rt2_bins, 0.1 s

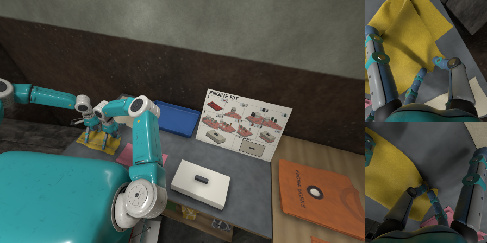R 452 54 16, 1 0 -100, -25 -97 0, 4, tips 0 -6 125, 96 0 109, 0 12 125, -96 0 109. L 486 177 13, 2 1 -100, 17 99 1, 19, tips 0 26 124, 96 0 109, 0 -7 123, -92 0 112. Base. Camera -98 -379 782, 69 5 -72, 11 -99 3

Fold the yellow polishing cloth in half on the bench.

0 128 128 128 128 128 128 255 128 130 127 128 128 128 128 124 126 128 128 128 128 128 128 128 128 128 230 128 128 128 128 128 128 128 130 129 128 128 128 128 128 128
